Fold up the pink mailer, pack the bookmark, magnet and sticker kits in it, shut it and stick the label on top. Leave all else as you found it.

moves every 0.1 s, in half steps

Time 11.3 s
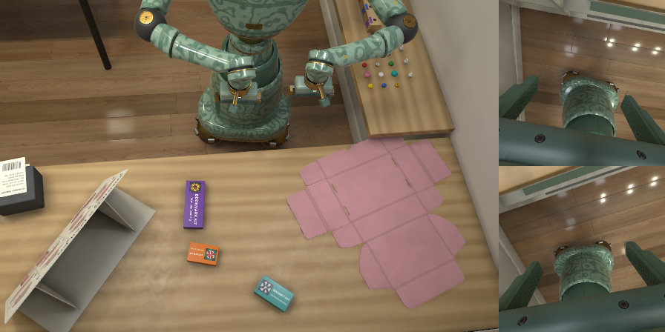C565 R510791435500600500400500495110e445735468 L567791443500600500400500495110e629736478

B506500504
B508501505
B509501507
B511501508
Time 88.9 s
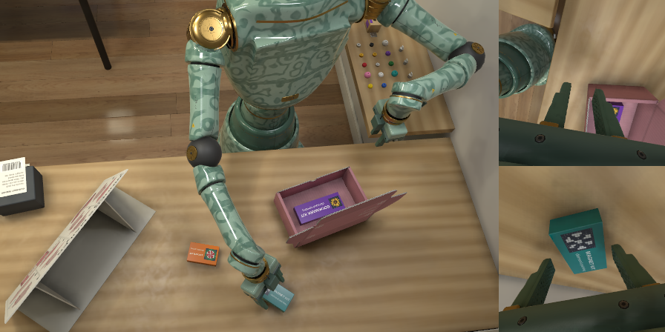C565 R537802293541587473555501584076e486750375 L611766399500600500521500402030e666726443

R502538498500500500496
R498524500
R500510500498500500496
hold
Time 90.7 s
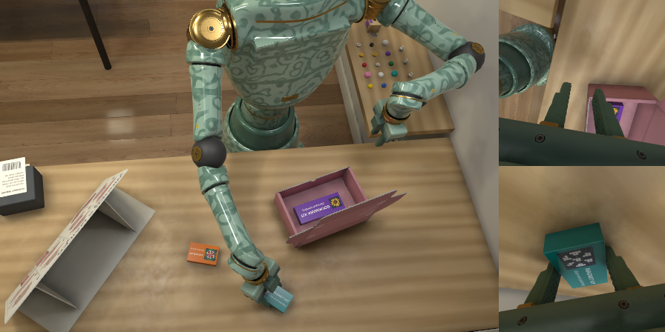C565 R537806293541587473555500584055e490750376 L611766399500600500521500402030e666726443

R497412507500498500500
R486404526500484500500
R471424555500466500500
R454446587502446498500
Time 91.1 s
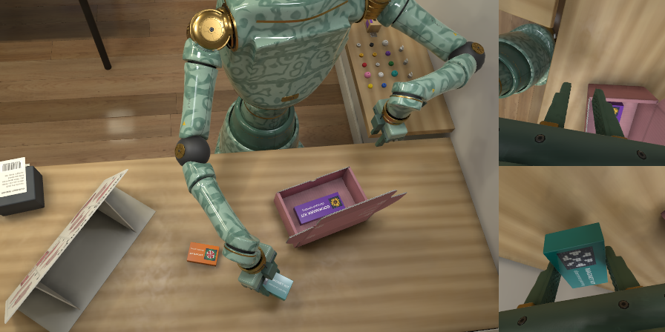C565 R534788301545587479540502591055e479751376 L611766399500600500521500402030e666726443

R439462612504432497500
R436470622504426499500
R447472623504428499500
R469476611504436499500
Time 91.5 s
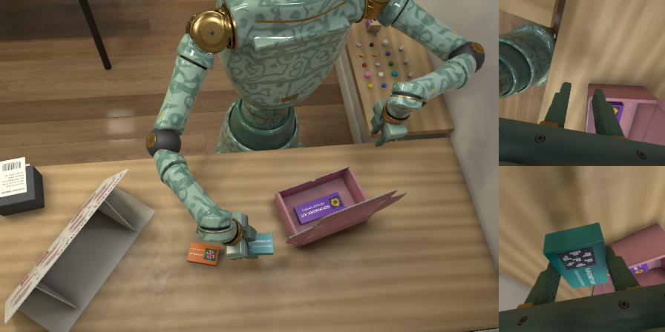C565 R522782326549587503491501600055e459753383 L611766399500600500521500402030e666726443

R496482598504446499500
R530488583502460500500
R558492571502474500500
R589496556502486500500
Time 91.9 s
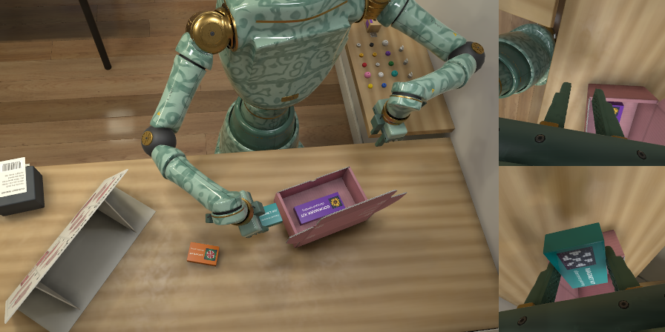C565 R530781342546587516466500594055e456753385 L611766399500600500521500402030e666726443

R609500545
R621502541500498498500
R619504540e583522490
R601518532e579526499
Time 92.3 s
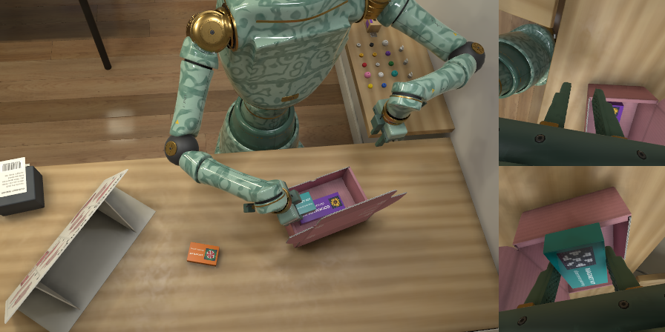C565 R554782351546587518464500593055e471757382 L611766399500600500521500402030e666726443

R578536525e564528509
R547560516498500500500
R523572509
R507570505
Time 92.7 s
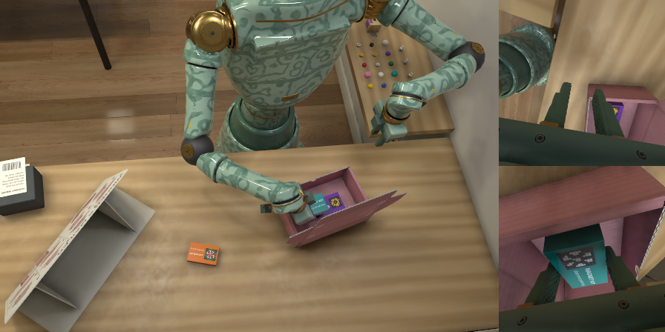C565 R564795354546587517464500593055e481763385 L611766399500600500521500402030e666726443

R501554504
R498530500500500500500
R500510500
hold
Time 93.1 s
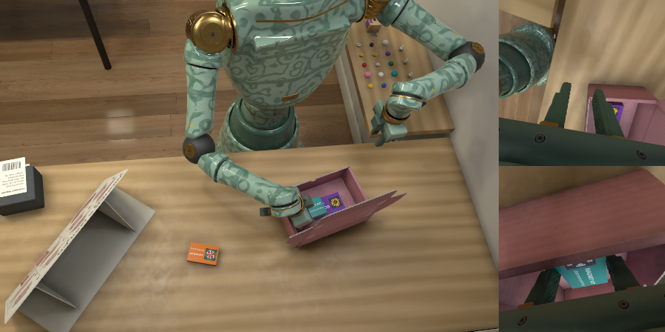C565 R564800354546587517464500593055e482766388 L611766399500600500521500402030e666726443

hold
R498498500500500500490
hold
hold
hold
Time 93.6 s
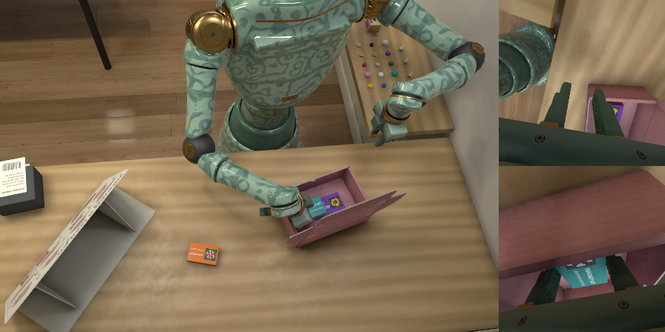C565 R564800354546587517464500593054e482766387 L611766399500600500521500402030e666726443

R500500502500500500516
hold
hold
hold
R500492500
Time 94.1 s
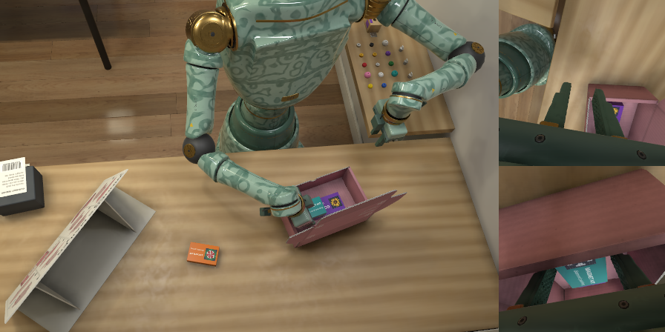C565 R564801354546587517464500593070e482766388 L611766399500600500521500402030e666726443

R500454500
R498414498
R479408493499500504500
R453428484497500508503
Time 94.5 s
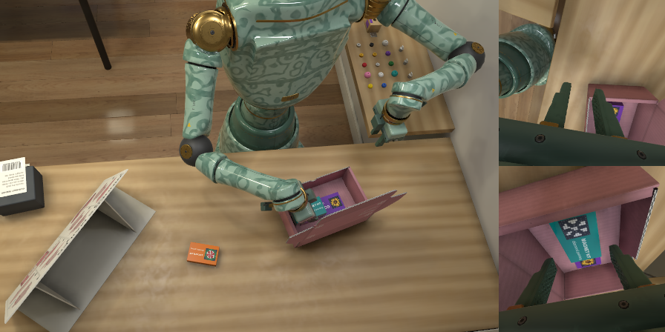C565 R562787353545588517464500593070e479760382 L611766399500600500521500402030e666726443

R415458474494500515500e449462481
R382482464493500523500e432466491
R365494460491500525500e425464498
R361496457492500527503e426462502
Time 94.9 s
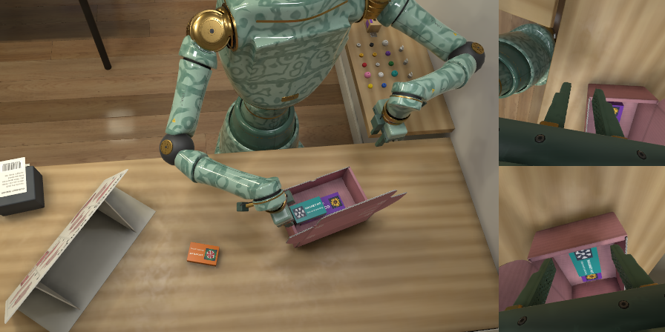C565 R544781348534593512465500594073e466752380 L611766399500600500521500402030e666726443

R360500455492504529500e432464506
R362506453492512531500e441466508
R365512448493524535500e454468506
R367516442494538541505e470470500
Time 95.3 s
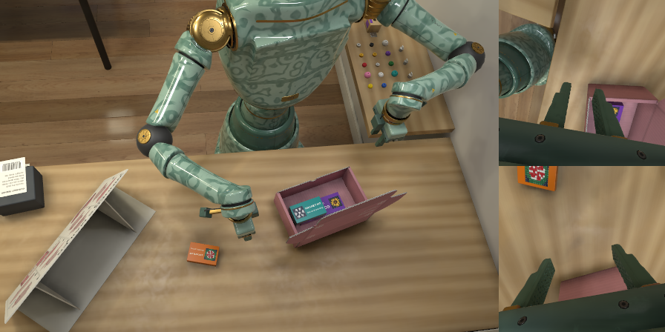C565 R512782336511599504474499597076e453745381 L611766399500600500521500402030e666726443

R370522438494552545500e487474494
R376530439494558545500e505482489
R407548455495546535500
R444562474497528523500
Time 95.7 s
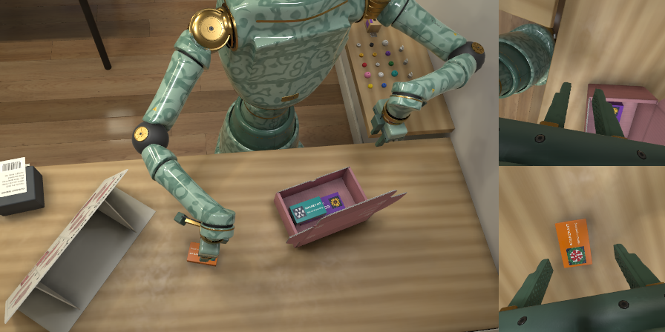C565 R487789324483599503511499599081e453741380 L611766399500600500521500402030e666726443

R474546488498512512500
R492518497499504504500
hold
hold
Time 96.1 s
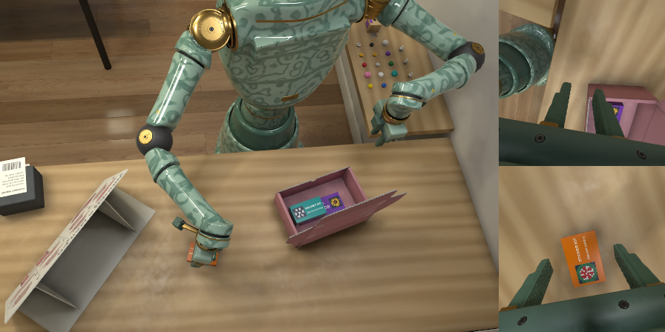C565 R484795322479598503517500599081e455744380 L611766399500600500521500402030e666726443

R508526499500500500496
R516548500500498500500
R514552500500498500496
R504540501
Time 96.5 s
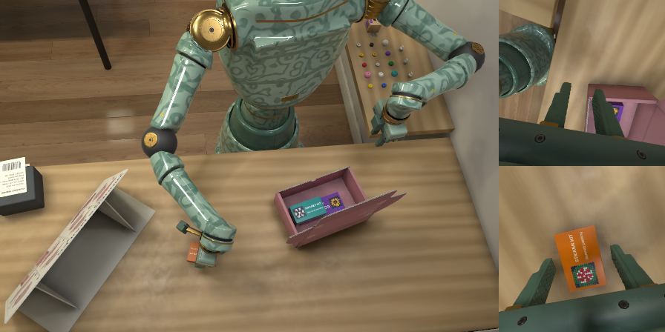C565 R486803322479598504516500599073e458747381 L611766399500600500521500402030e666726443

R500526502498500500496
R500512500
R500504500500500500496
hold
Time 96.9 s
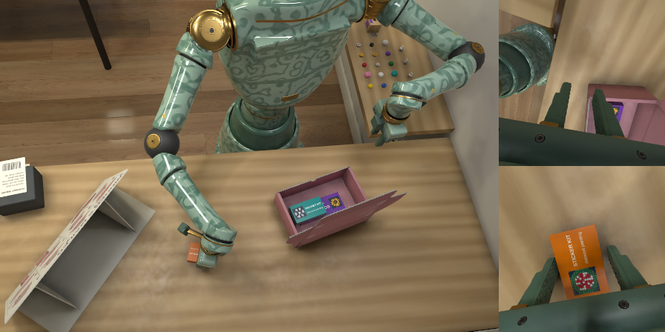C565 R486807322478598503516500599065e459749381 L611766399500600500521500402030e666726443

R500500502500500500496
hold
R498498502500500500496
R498498500
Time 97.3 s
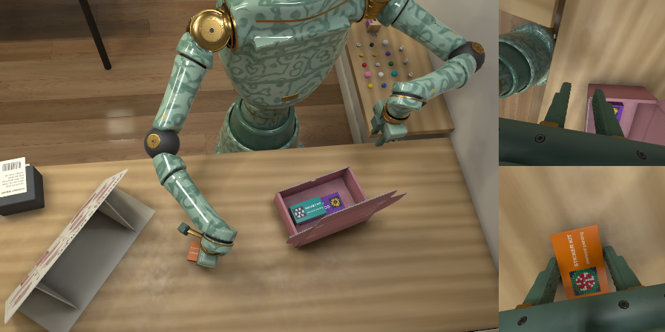C565 R486807322478598503516500599057e459749381 L611766399500600500521500402030e666726443

R500498500500500500496
hold
R500498502500500500496
hold
R498500500500500500496
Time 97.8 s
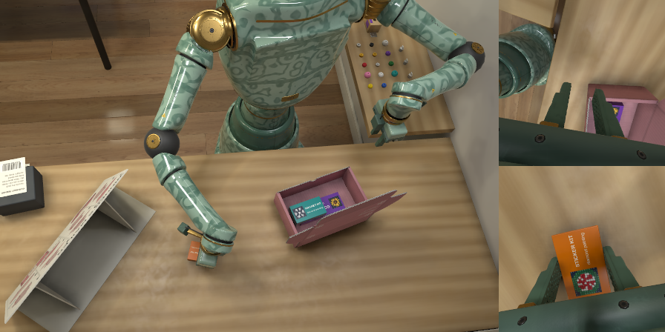C565 R486807322478598503516500599054e459749381 L611766399500600500521500402030e666726443

hold
R500498500500500500505
hold
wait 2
R502456502
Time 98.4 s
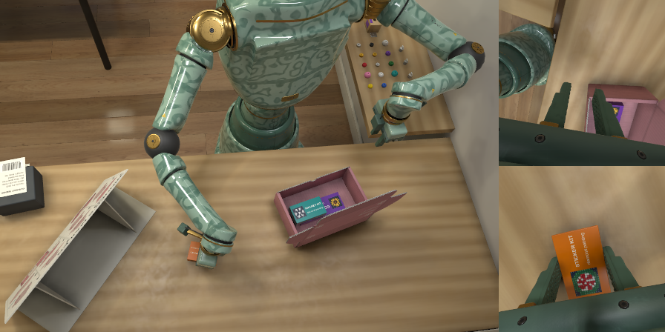C565 R486807322478598503516500599054e459749381 L611766399500600500521500402030e666726443

R507414503500498500500
R524404513500486500500
R546420528500474500500
R575438542502458500500
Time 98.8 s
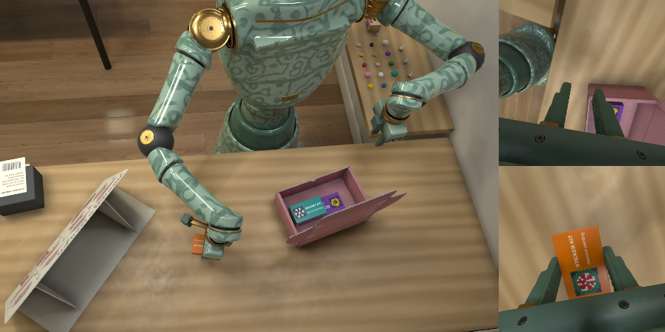C565 R491790325478598500507501600054e456742379 L611766399500600500521500402030e666726443

R597454555502448500500
R611466559502450500500
R617474556502458500500
R618484552502470500500
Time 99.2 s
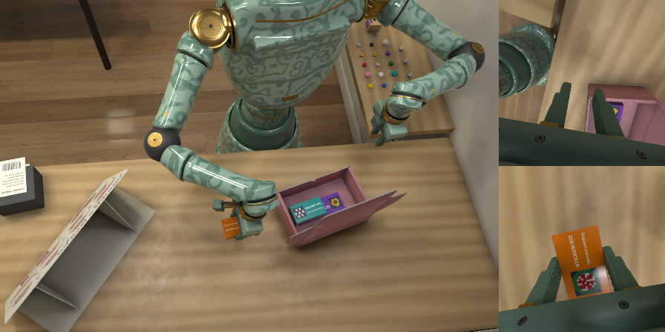C565 R513782337479597494472500596054e462739375 L611766399500600500521500402030e666726443

R618492548500482498500
R617496544500492498500
R619500542
R619500540
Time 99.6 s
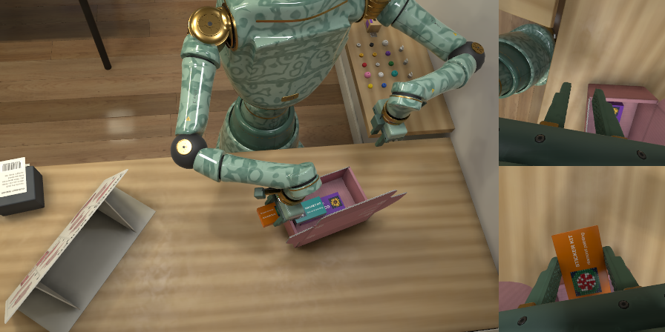C565 R538781346479598492464500593054e481737370 L611766399500600500521500402030e666726443

R619500540
R619500540
R617502540e612502519
R617502540e611504529
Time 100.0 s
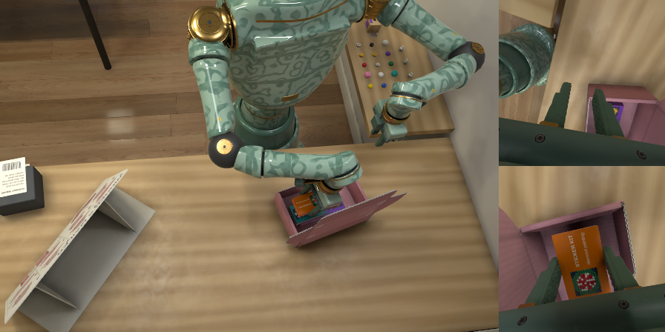C565 R564782355479598493464499593054e504735372 L611766399500600500521500402030e666726443

R611506539e608504537
R591522532
R568540525
R542560514
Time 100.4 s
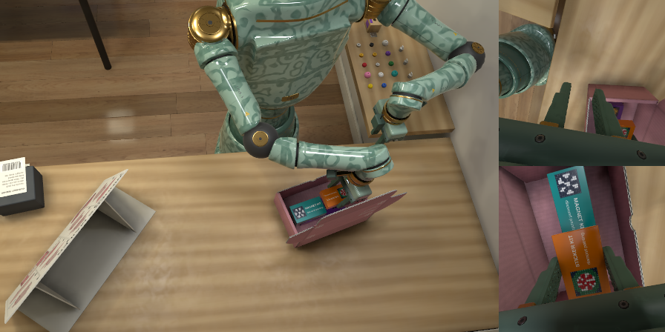C565 R584786362479597493465499594054e524737380 L611766399500600500521500402030e666726443

R521572507
R507568503
R500554500
R498530500
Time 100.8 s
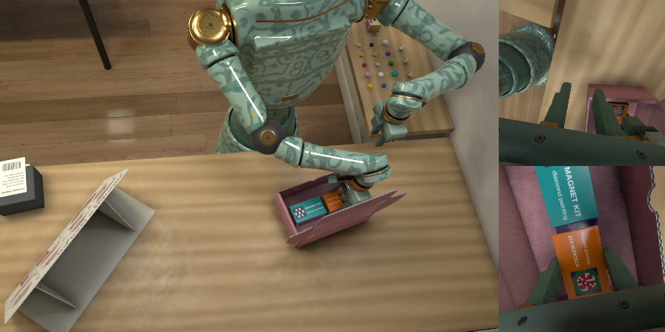C565 R587800362480598493465500594054e528744386 L611766399500600500521500402030e666726443

R498510500
hold
hold
R498502500498500500515
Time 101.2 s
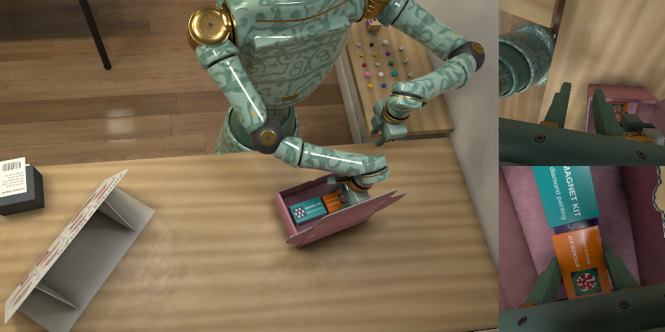C565 R587801362480598492465500593054e528744386 L611766399500600500521500402030e666726443

hold
hold
hold
R500476500
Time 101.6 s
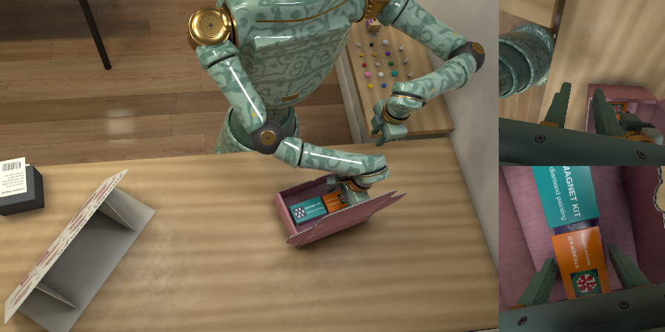C565 R587801363479598492465500593069e528745386 L611766399500600500521500402030e666726443

R502438500
R494414499
R482414499502500498497
R459430498503500495490
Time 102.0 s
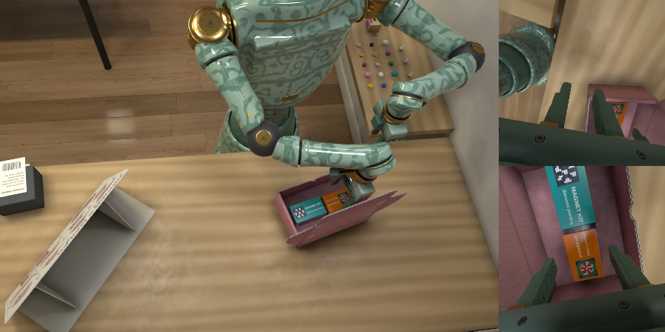C565 R584784362481598492464501593059e525738381 L611766399500600500521500402030e666726443

R433450495505500491500
R410466494507500489492
R400472494507502489500
R398472494507502489492e383498474
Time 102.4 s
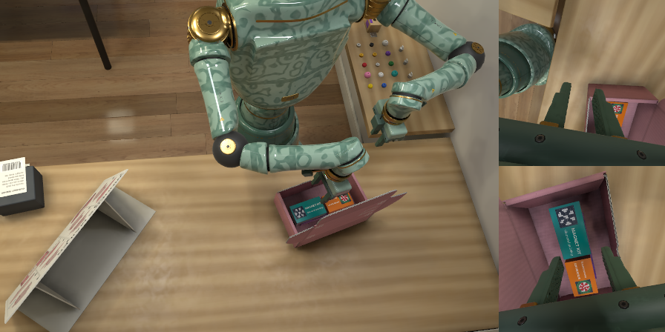C565 R566777361490599495464501593043e504735372 L611766399500600500521500402030e666726443

R400472494507500489500e385500484
R398474494507500489492e386500494
R398474494507500489500e385498504
R419478497505500491500e412496508
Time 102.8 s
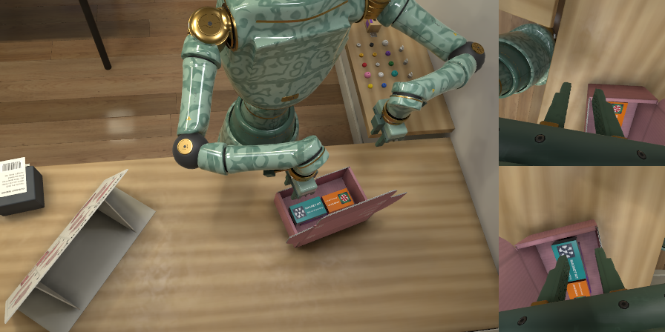C565 R545771359499600498464501593035e479735370 L611766399500600500521500402030e666726443

R460490500
R490498499
hold
hold
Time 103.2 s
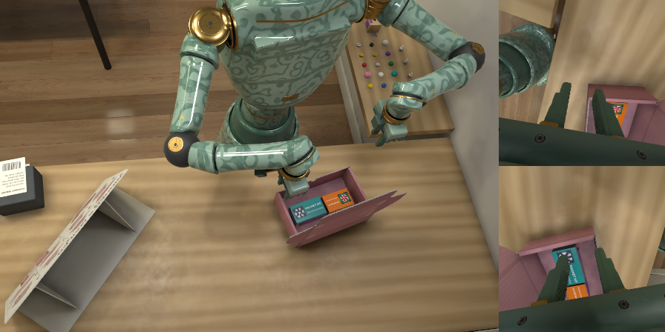C565 R542770359499600499464501593035e474735371 L611766399500600500521500402030e666726443

hold
B499499500
B494495499
B485487497
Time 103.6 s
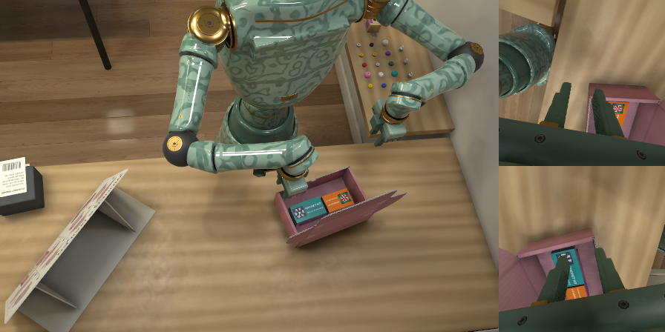C565 R541770360499600499464500593035e473735371 L610766400500600500521500402030e665726444

B478481495
B477480495
B484486496
hold
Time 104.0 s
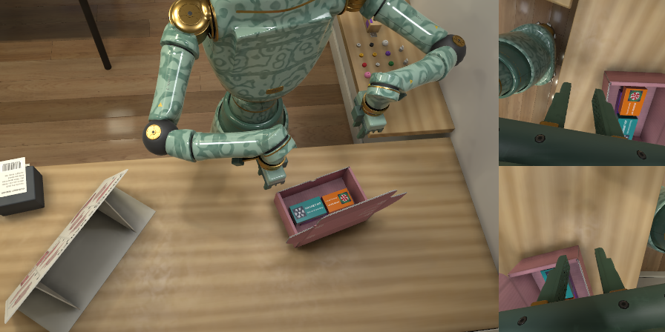C565 R528770366500600499466501594035e461735378 L598765405500600499520499402030e655726448

hold
hold
hold
hold
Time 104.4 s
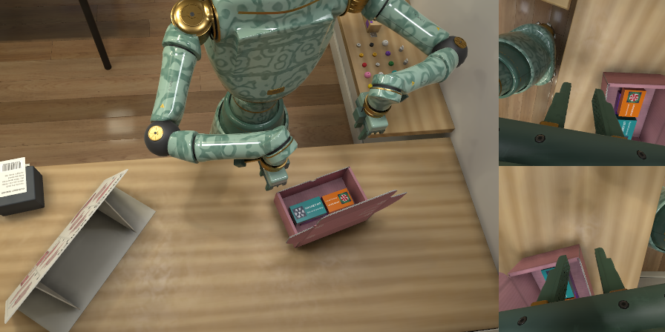C565 R529770366499600499466501594035e461735378 L599766405500600500520500402030e655726448

hold
hold
R525464474500498500500 L550484483500502500500
R545428449 L600466466500506500500
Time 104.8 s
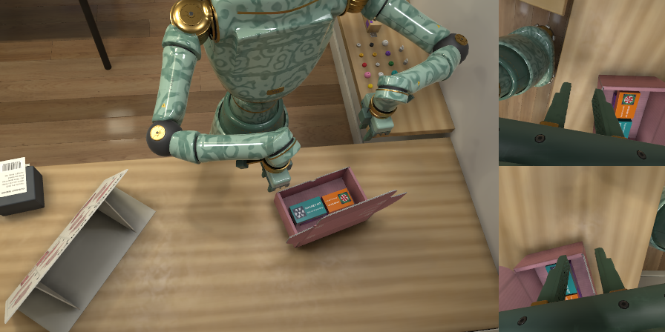C565 R532765362499600499465500594035e463733377 L605763402500600500519500402030e656725449

R556416438502496498500 L623460456500506502500
R549428434501496494500 L617464455499506504500
R532444427503498490500e546464494 L596464452495504511500
R521460418504498483500 L572468449493502521500
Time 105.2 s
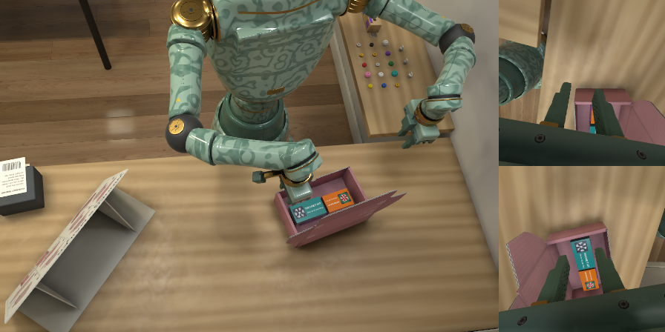C565 R542751347504600502463500593035e476721374 L628755392493600498515499401030e660722456

R509478410505498477500 L547474445489498536500
R500492403505500475500 L522478440485496549500e488534488
R492500400506502473500 L493480434480494561500e484542484
R489504407506500473500 L470482432480492574500e477548481
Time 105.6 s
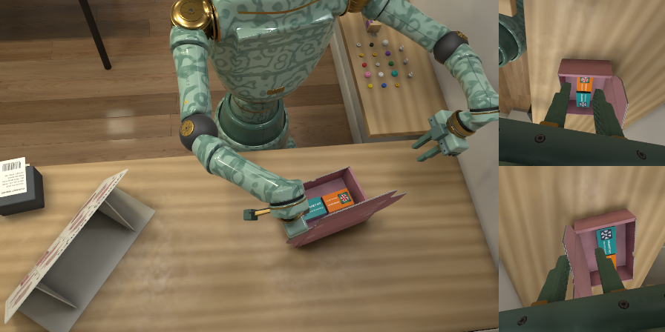C565 R542749329521598507462501593035e484721374 L632751381462592489518495402030e658728454

R492506443501500482500 L460480429477490580500
R497504480 L457476427475488582500
L457474427476488584500
L460472429478488584500
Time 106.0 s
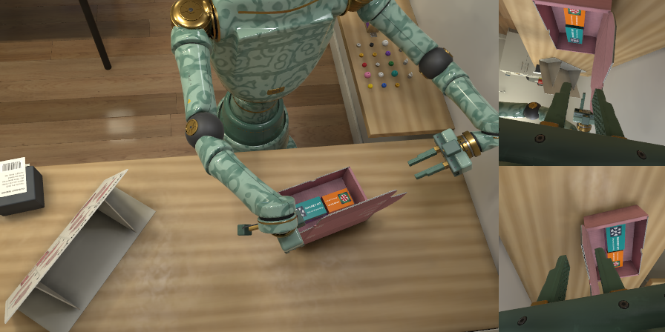C565 R542749322528596508462504593035e488720375 L623745364416545471529493405030e651739448

L464472428478488584500e435558453
L468472434479488580500e420554447
L478484459487492552500e440534462
L488494486495496521500
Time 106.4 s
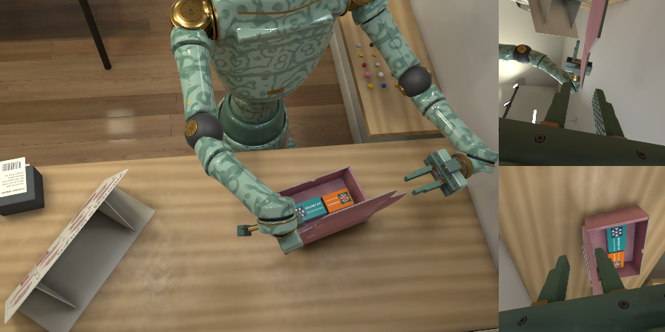C565 R542750321528596508463504593035e487720375 L619741353407501463537497407030e638748439

hold
R500498502
hold
hold
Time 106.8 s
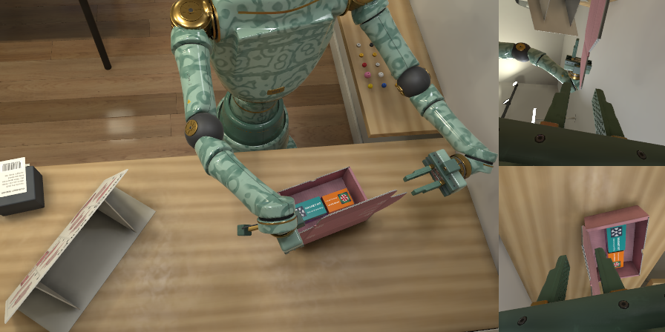C565 R542750322528596508463504593035e487720375 L619741353407500462538497407030e637749439

L498496500
R498498500
hold
hold
hold
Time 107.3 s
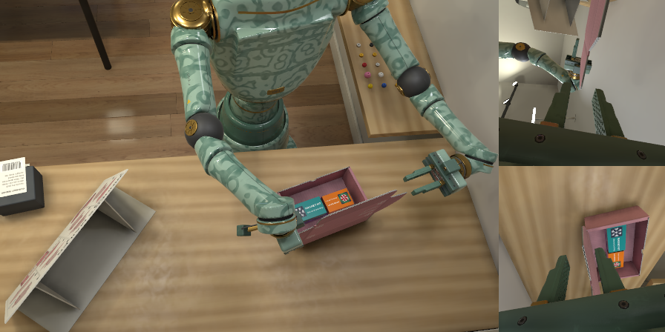C565 R541749321528596508463504593035e487720375 L618741353407500462538497407030e637748438

R507524505500500500497 L475498491e482510490
R515550508 L451498481e469516484
R517562508500500500494 L438498474
R515556506 L444498476
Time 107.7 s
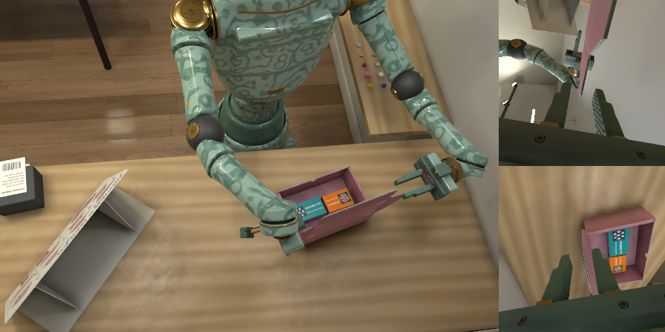C565 R544758322528596508463503593028e488725375 L610740349407500462538497407030e632751436

R509534505 L466500487
R505512503
L498498502
R500498502500498500472 L500498502500500500471
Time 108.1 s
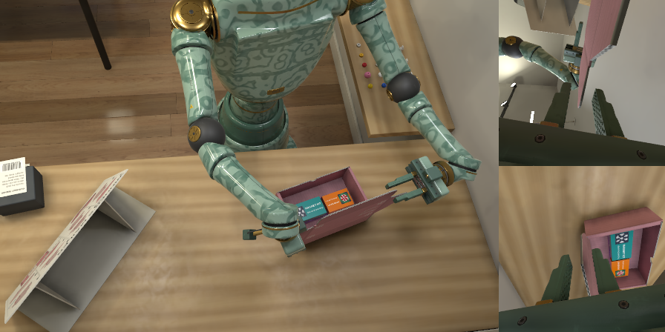C565 R545763323528596508463504593028e489728376 L606740347407500462538497407030e630752435

hold
R498498500500500500500
hold
hold
hold
